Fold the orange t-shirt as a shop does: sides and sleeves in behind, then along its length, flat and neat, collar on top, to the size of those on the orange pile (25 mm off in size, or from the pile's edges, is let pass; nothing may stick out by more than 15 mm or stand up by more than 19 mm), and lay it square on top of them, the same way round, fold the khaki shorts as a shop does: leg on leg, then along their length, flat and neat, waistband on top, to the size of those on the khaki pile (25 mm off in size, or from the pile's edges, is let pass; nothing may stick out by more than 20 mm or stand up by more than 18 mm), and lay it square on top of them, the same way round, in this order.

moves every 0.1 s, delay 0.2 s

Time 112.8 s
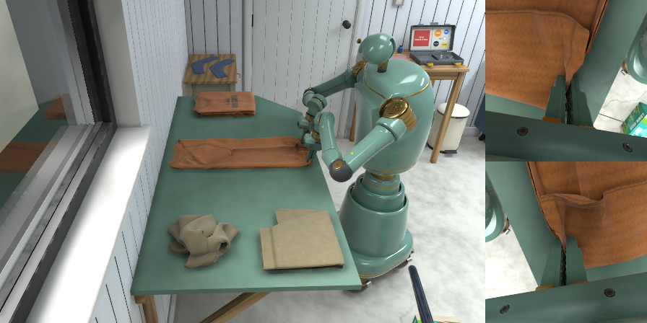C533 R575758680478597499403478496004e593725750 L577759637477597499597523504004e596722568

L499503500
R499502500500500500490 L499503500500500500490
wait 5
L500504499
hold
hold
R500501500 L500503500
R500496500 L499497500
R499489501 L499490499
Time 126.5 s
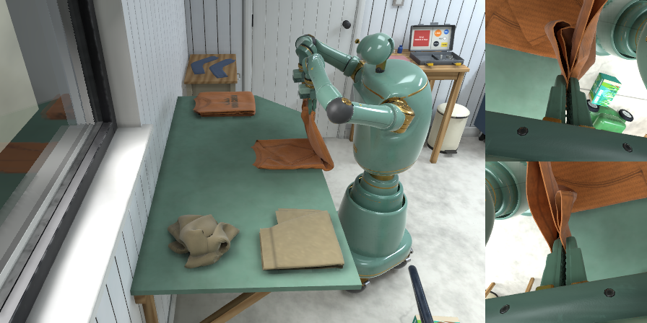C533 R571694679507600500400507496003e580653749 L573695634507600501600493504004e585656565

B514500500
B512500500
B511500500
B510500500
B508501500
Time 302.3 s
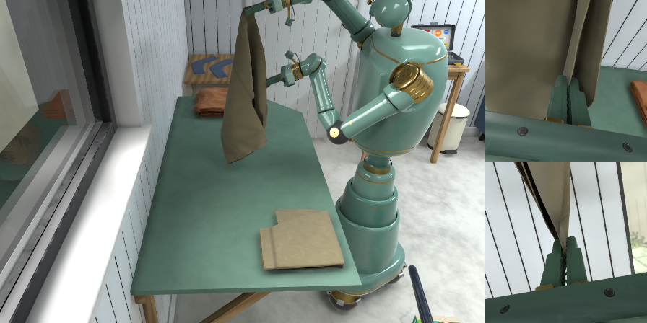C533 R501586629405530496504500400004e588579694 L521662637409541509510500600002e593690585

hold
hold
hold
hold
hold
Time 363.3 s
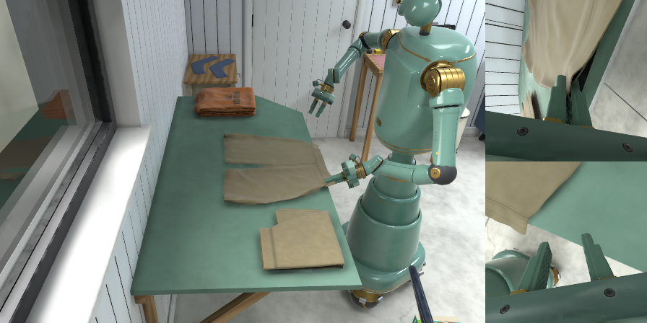C533 R590732709455584470439496579039e662655771 L590755591407538497538593502003e678704539

R496490515513492502500
R498491515512491495503
R498491516512491492500
R497491517513491491500
R497490517513490491500
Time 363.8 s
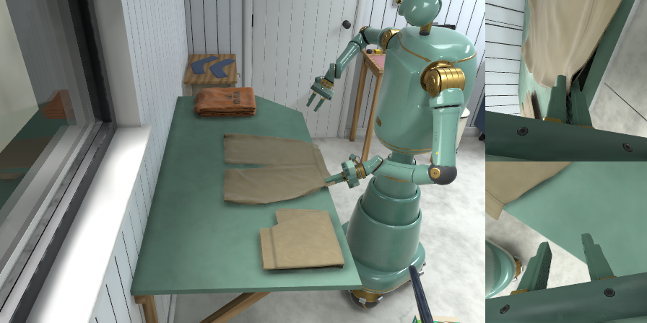C533 R588727717452586482428474565040e661649772 L590755591407538497538593502003e678704539

R496489517512490491500
R495489518512491491500
R495489518513491491500
R495489518513490491500
R495489518513490491500
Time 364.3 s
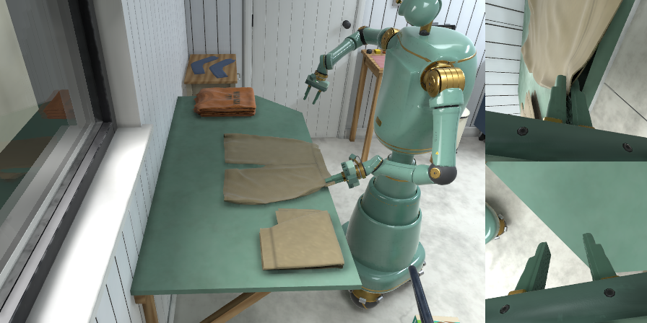C533 R586722726468595495415474546042e658650771 L590755591408538497538593502003e678704539

R495489518513491492500 L500499500500500501500
R494489517513491492503
R495490516513491491500
R495491515513491491500
R496492514513491492500
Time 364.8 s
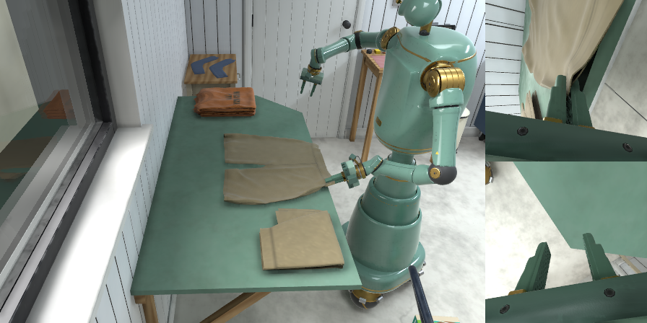C533 R583715736485598515404482521045e651655769 L590755591407537497537593502003e678704539

R497492512513491492500
R497493511513490491500
R497494509512491492500
R499496505508495495500
hold
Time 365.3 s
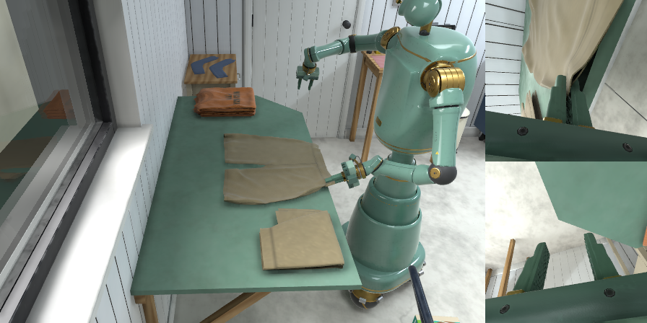C533 R581711744496593536400496500045e642658765 L590755591407537497537593502003e678704539

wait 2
R500500500
hold
L500500500 B500499502
L499500500 B500498503
L499499501500501500500 B500498504
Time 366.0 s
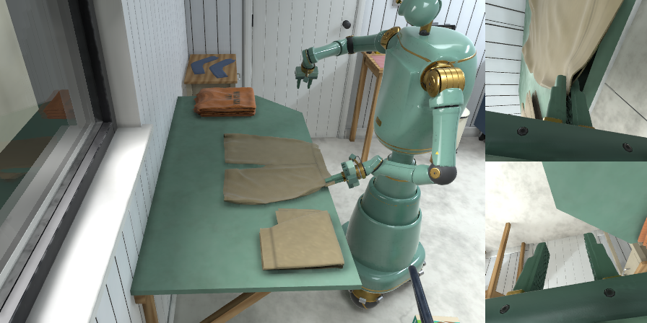C533 R580710745498591542400500496045e640659763 L590755591407537497537593502003e678704539

L498499501 B500498505
L498500501500501500500 B500497507
L498500502500502500500 B499496508
L497499502500502500500 B499496509
L497499502500502500500 B500496510
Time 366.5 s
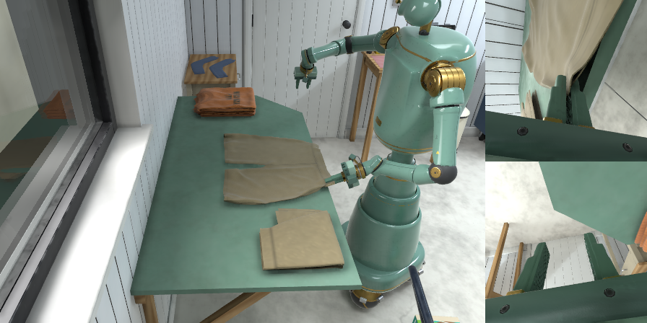C533 R578710744498591542400500494045e638659764 L590755591407537497537593502003e679704540

L497500502500502500500 B500495511
L496500503500503500500 B500494512
L496499504500503500500 B500494513
L496499503500503501500 B499493514
L495500503500503501500 B499493516
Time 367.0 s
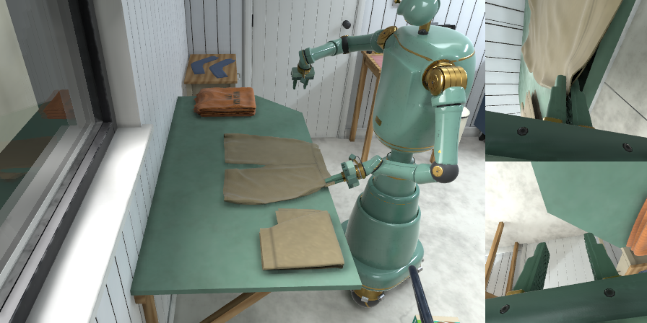C533 R574710743496591542400500490045e633659764 L590755591407538497538593502003e681703542

L495499504500503500500 B500493517
L494499504500504500500 B500492517
L494499503500504500500 B499491518
L495500504500504500500 B499491519
L495500505500504500500 B500491519
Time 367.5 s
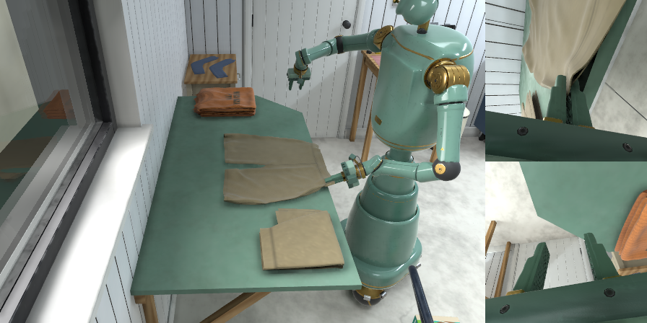C533 R568710740493591542401500484045e625659765 L590755591407537497537593502003e684703544

L493499504500504500500 B500491520
L493499504500505500500 B499490521
L493499505500505500500 B499490522
L493499506500504500500 B499490523
L493500505500505500500 B500489523
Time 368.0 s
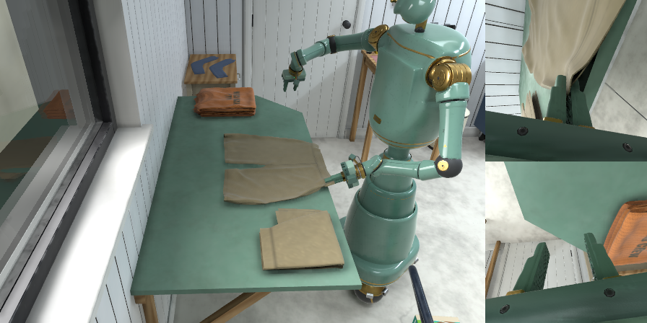C533 R561710736491591541403500477045e616659765 L590755591407538497538593501003e687702548

L493500504500505500500 B500489523
L493499505500505500500 B499489523
L493499506500505501500 B499489524
L493499506500505501500 B499489525
L492500505500505500500 B500489525
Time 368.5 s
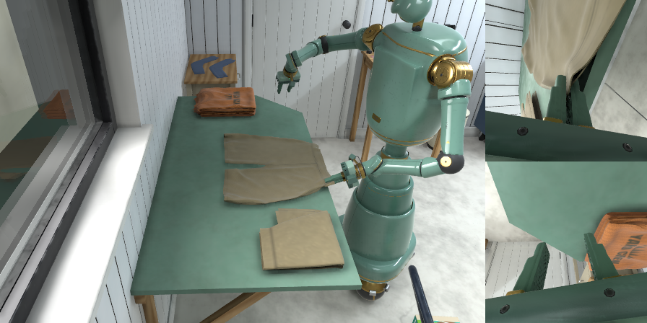C533 R553710731487591540405500469045e605659765 L590755592407538497538593501003e691701553

L492499505500505500500 B500489524
L492499506500505500500 B499488524
L492499506500505500500 B499488525
L493499506500505500500 B499489525
L492499505500505500500 B500489525
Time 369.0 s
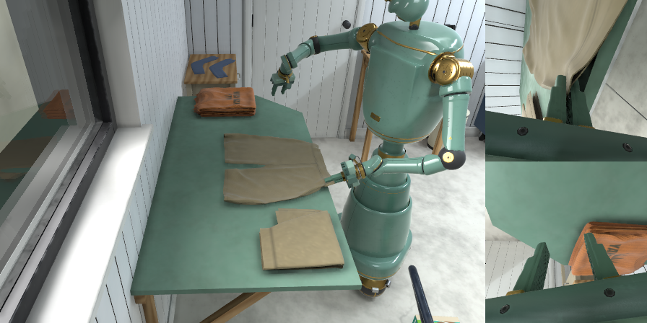C533 R544710724483591539409500459045e593659763 L589755592407537497537593501003e694700559

L492500505500505500500 B500488525
L492500505500505500500 B499488524
L493499506500505500500 B499489524
L493499506500505500500 B500489524
L493499505500505500500 B500489523
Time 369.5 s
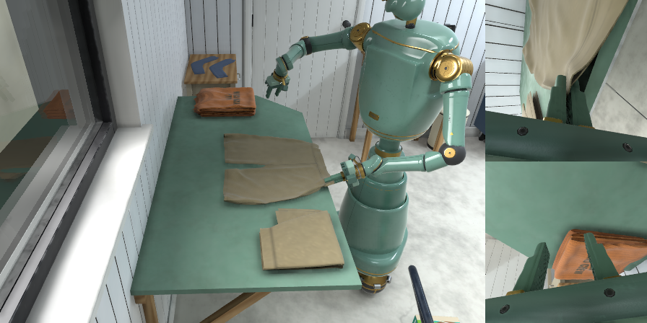C533 R536710717480591537412500452045e581659760 L589755592407537497537593501003e697700565

L493500505500505500500e491497495 B499490523
L493499505500505500500 B499490523
L494499505500505500500 B499490522
L493499505500504500500 B499490521
L493500505500504500500 B500490521
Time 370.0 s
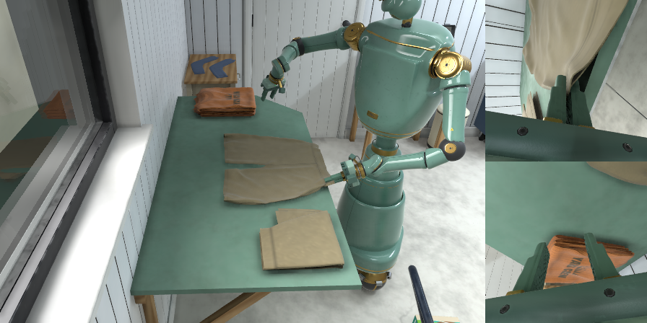C533 R529710708476591535418500443045e570659756 L589755592407538497538593501003e699698570

L494499504500504500500 B500491520
L494499504500504500500 B499491519
L495499504500504501500 B499491518
L495499505500504501500 B500492518
L495500504500504500500 B500492517
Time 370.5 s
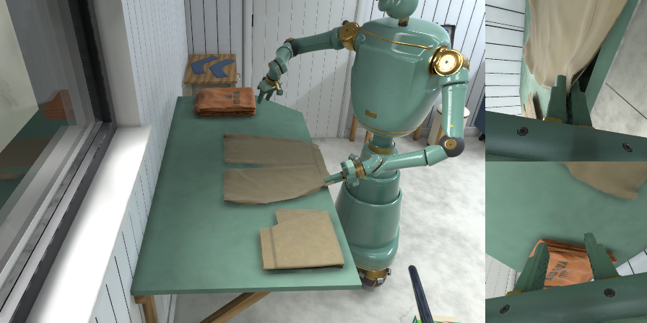C533 R524710701473591533422500437045e561659752 L589755592407538497538593501003e700698576

L495500503500503500500 B500493516
L495499503500503500500 B500493515
L496499503500503500500 B499494514
L497499503500502500500 B499494513
L497499503500502500500 B500494511
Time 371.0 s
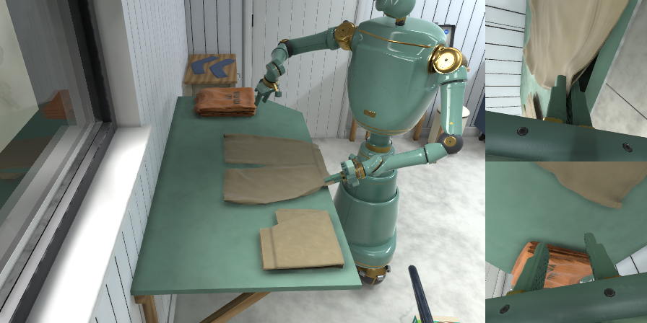C533 R520710695471591531426500432045e554659748 L589755592407537498537593501003e701698582

L496500503500502500500 B500495510
L497500502500502500500 B500496510
L498499502500502500500 B500496509
L498499501 B499497507
L498499501500501501500 B499497506
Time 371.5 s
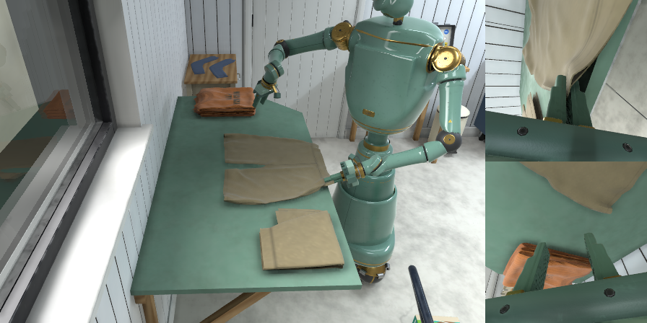C533 R518710691470591530429500429045e549659745 L589755592407538498538593501003e702698585

L499499501500501501500 B500498505
L500499501500501500500 B500499503
B500499502
hold
L502499497
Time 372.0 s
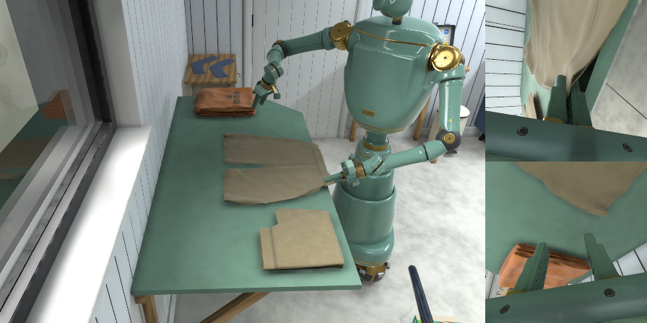C533 R517710689470591529431500428045e547659744 L589755592407537498537593501003e703698588

L502499495500499500500 B500499501
L501500498 B500499503
L499500501500500500500 B500499504
L499499501500501501500 B500498505
L498499501 B500498506
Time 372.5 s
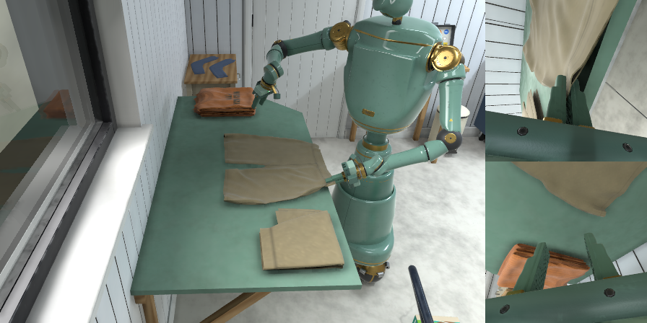C533 R516710688469591529431500427045e547659743 L590755591407538497538593502003e703698588

L497500503500502500500 B499497507
L497499503 B499497509
L497499503500502500500 B500496510
L496499503500502500500 B500496511
L495500504500503500500 B499496512
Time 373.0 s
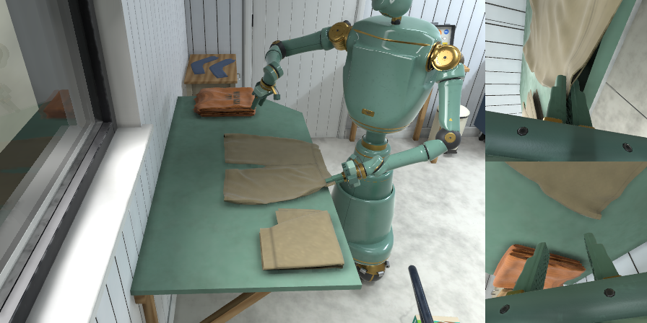C533 R516710685469591528433500426045e544659741 L590755591407537497537593502003e704699591

L495499503 B499495513
L495499504500503500500 B500495514
L494498504500503500500e497508514 B500494515
L495500504500503500500e498510517 B499494515
L494500505500503500500 B499494516
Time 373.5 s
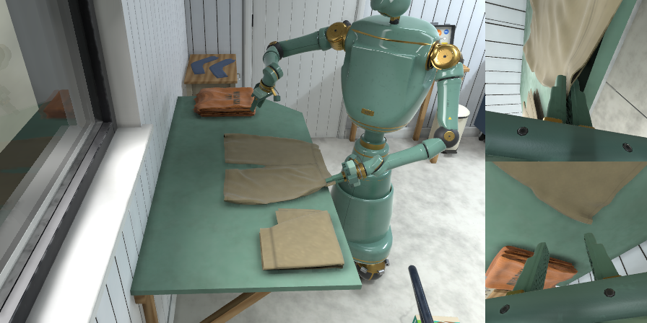C533 R514710680467591527437500423045e540659737 L590755591407537497537593502003e704700597

L494500505500503501500 B499493518
L493499504500504501500 B499493519
L492499505500504500500 B499493519
L492499505500504500500 B499493520
L492499507500504500500 B499492521
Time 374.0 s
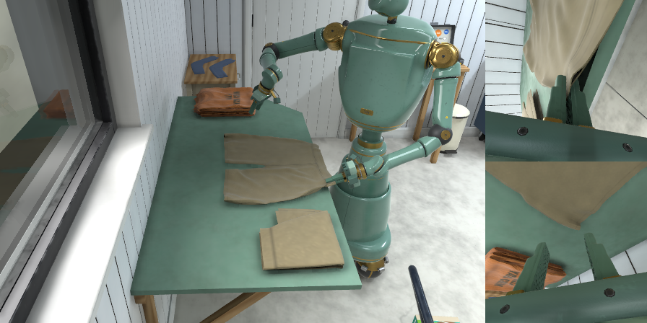C533 R512710674466591525441500419045e534659731 L590755592407537497537593502003e704705609

L492500506500504500500 B499492521
L491500506499504500500 B499492522
L491499506500505500500 B499491523
L492499506500505500500 B499491523
L491499507500505500500 B500491523
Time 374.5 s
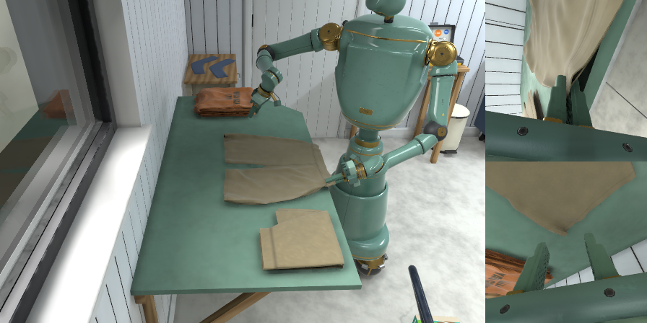C533 R511710664464591522449500414045e528659724 L589755592407537497537593501003e702704616

L491499507500505500500 B500491524
L491500506500505500500 B499491524
L490499507500505500500 B499491524
L491499507500505500500 B499491525
L491500507500505500500 B499491525
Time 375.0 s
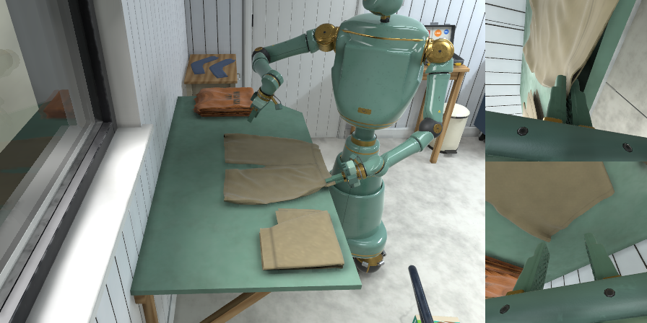C533 R509710653462591519457500410045e522659715 L589755591407537498537593501003e699704622

L490499507500505500500 B499491525
L490499507500505500500 B499491525
L490499507500505500500 B499491525
L491500507500505500500 B499490525
L491500507500505500500 B499490524
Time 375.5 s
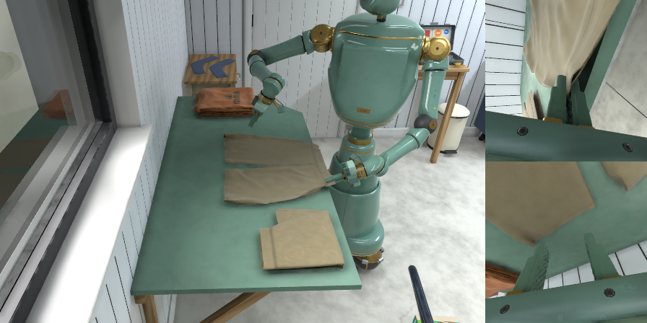C533 R510710642460591515465500406045e516659704 L589755592407537498537593502003e695702627

L490500507500505500500 B499491524
L490499507500505500500 B499491524
L491499506500505500500 B499491524
L491500506500504500500 B499492523
L491499507500504500500 B499492523
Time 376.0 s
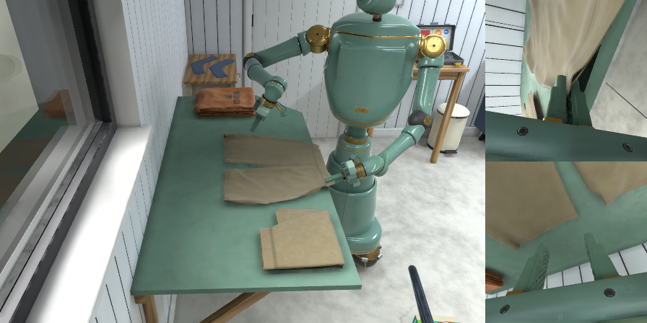C533 R511710631459591511474500403045e511659694 L589755592407537498537593501003e690701632

L492499507500505500500 B499491523
L492500506500505500500 B499491522
L491500506500504500500 B499492521
L492499506499504500500 B499493520
L493499506499504500500 B499493520
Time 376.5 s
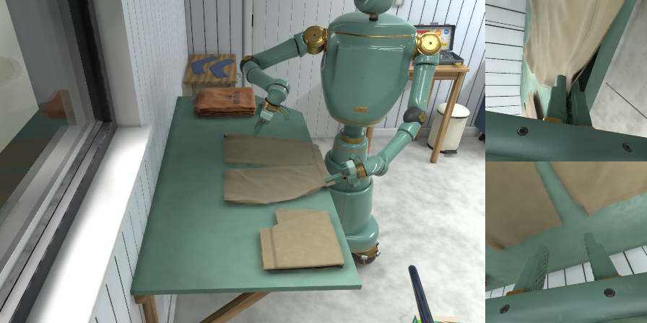C533 R513710621458591507483500401045e508659684 L589755592407538498538593502003e686698636

L493499505500504500500 B499493519
L492499505500504500500 B499493518
L493500505500504500500 B499493517
L494500505500503500500 B500494517
L495499504500503500500 B500494516
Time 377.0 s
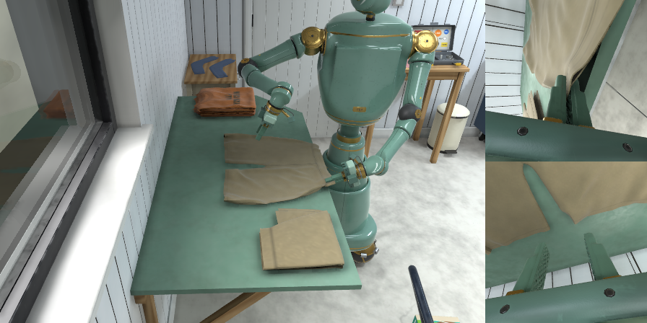C533 R515710613458591504490500400045e505659675 L589755592407538498538593501003e681696639

L495499504500503500500 B499494515
L494500504500503500500 B499495514
L495500504500502500500 B499496512
L495499504500502500500 B500496511
L497499503500502500500 B500496511
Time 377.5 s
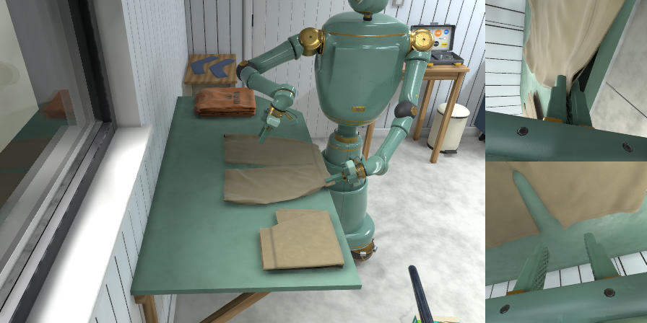C533 R517710607458591502496500400045e504659668 L589755592407538498538593501003e677694641

L496500502500502500500 B499496509
L496499503500502501500 B499497508
L497499503 B500498507
L499500502500501500500 B500498506
L499500501 B500498505
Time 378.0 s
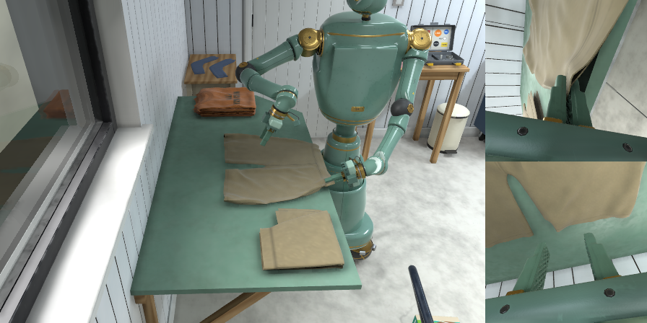C533 R519710603458591500500500400045e503659663 L588755592407537498537593501003e673692642

L499499501500501500500 B500498503
L499499501 B500499502
hold
hold
hold
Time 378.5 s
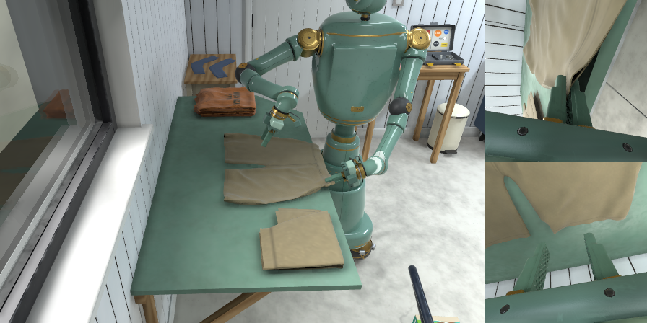C533 R520710601458591499501500400045e503659661 L589755592407537498537593501003e671690642

hold
R495502493500500500503 L500495501495502500500
R490505485500500501505 L501489502490504501500
R486507481 L501486503488505502500
R485508479499500501503 L501484504488505502500
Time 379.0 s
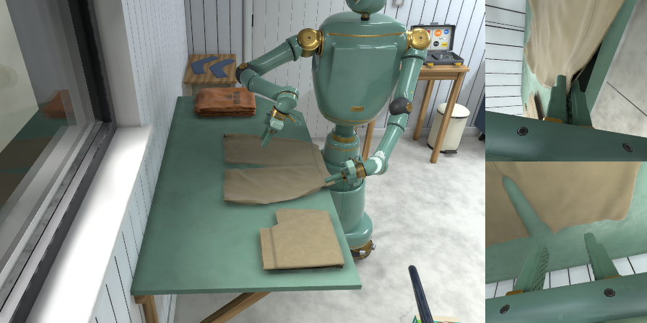C533 R520710600458591499502500400046e503660661 L589754592407537497537593500003e673691642

R483509477499499502500 L501481505488505501500
R483510477 L501481506488505501500
R484511478 L501481507488505501500
R485511480499500502504 L500482508488505501500
R487511482 L499482509487505501500
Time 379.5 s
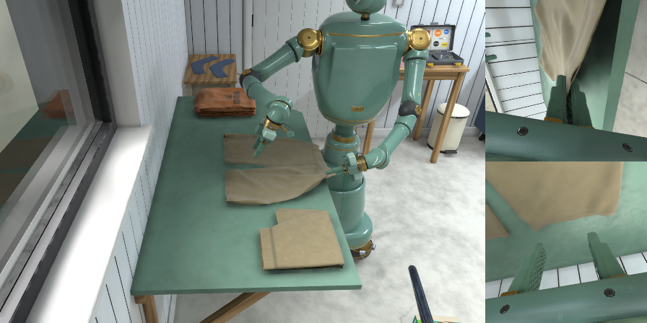C533 R510715588456590500502500400053e508665655 L589745594407535498535590474003e684696644

R488512484 L499482510486505501500
R487514485 L498482513486505500500
R488515485499499501504 L497482516486506500500
R489515485 L496482517486506500500
R489515486 L496482517486505500500
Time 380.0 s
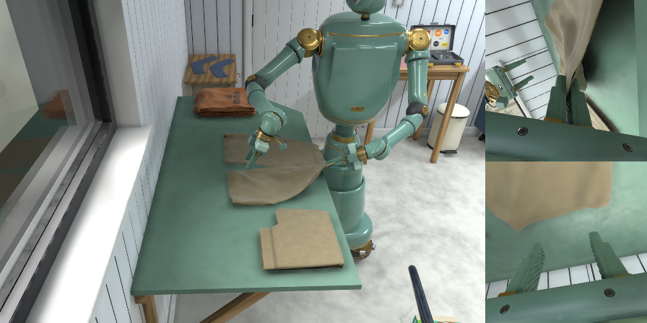C533 R503723578455589500501500400057e514668649 L588736599406535497531580449003e693697645

R490514488 L496483517486505501500
R491513490499500501504 L496485516486506501500
R493511492 L496488514486506500500
R495508495 L497491511487505500500
R498503497500499501500 L499495506492503500500
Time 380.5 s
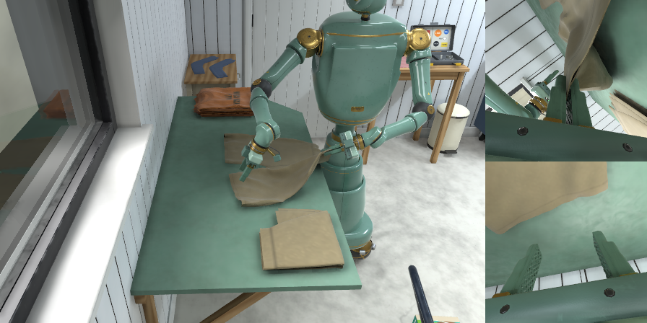C533 R497731572454589499502500400065e520670643 L586727608406534498525564427003e699696645

L500498503
hold
hold
hold
hold
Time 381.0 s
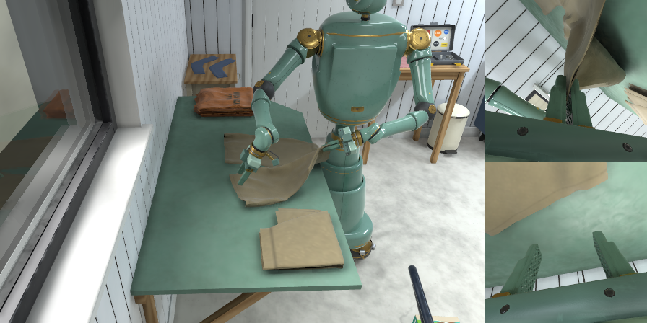C533 R496733570453588499502500400065e522671641 L585725611406534498521554419003e700696644

hold
L501500499
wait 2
L500499501
hold
R504502497499498500495
R511507490499494499500
R517511485500491499492
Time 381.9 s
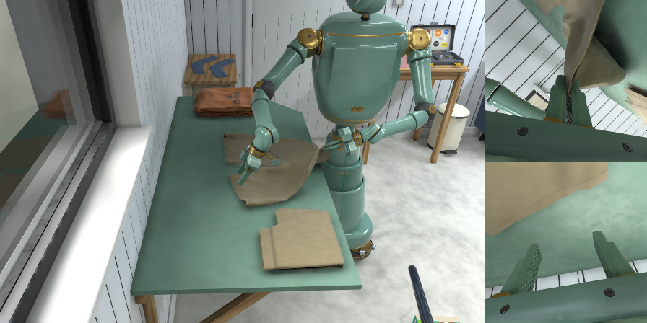C533 R496733570453588499502500400065e522671641 L585725610406534498521554419003e700696644

R521513482500490499500
R521514482500490499495
R520515483500491499500
R518515485500491499494
R514515489499490499500
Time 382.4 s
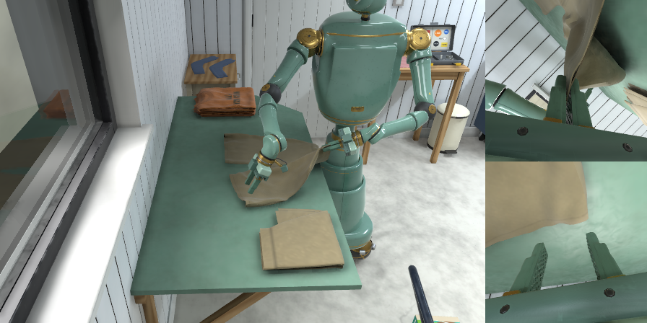C533 R505740561456589492519500402050e529673637 L585725610406534498521554419003e700696644

R509514493499492499500
R504515496
R503515497
R502514499
R501513500
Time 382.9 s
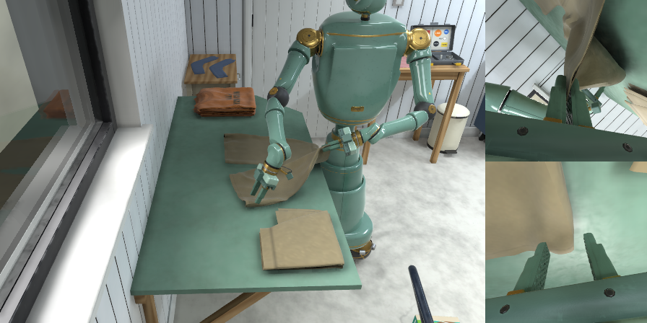C533 R511749557459590486531500405044e537674632 L585725610406534498521554419003e700696644

R501511500
R501506500
R501502499
R500500500
hold
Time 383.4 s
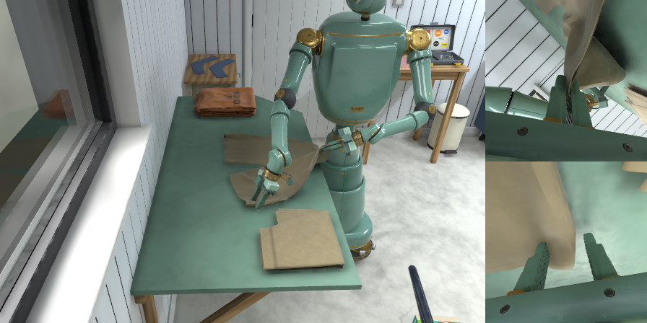C533 R511755556458590486531499405044e544675629 L585725610406534498521554419003e700696644

hold
hold
R500501500
R500503500
R500503500
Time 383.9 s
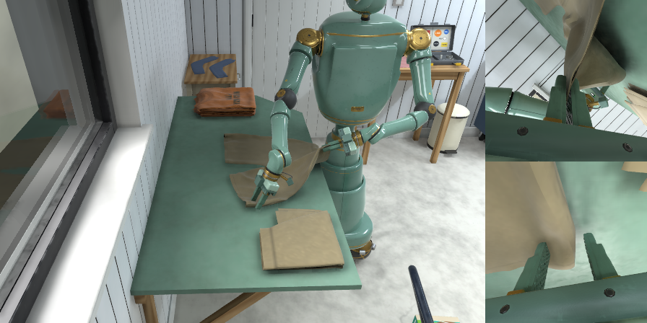C533 R511755556458590486531499405044e545675629 L585725610406534498521554419003e700696644

hold
hold
R500500501
R500501501
R500501500
